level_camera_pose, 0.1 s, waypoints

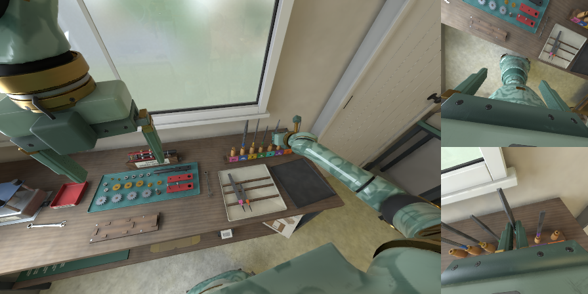R 273 487 549, -15 51 84, 99 0 17, 8. L -162 193 144, 1 100 1, 95 -1 31, 110. Base. Camera 1349, 0 73 69, 100 0 0
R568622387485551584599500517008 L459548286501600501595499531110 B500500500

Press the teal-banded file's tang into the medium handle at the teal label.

R569623387485552584598501517000 L459548286500600500595499531110
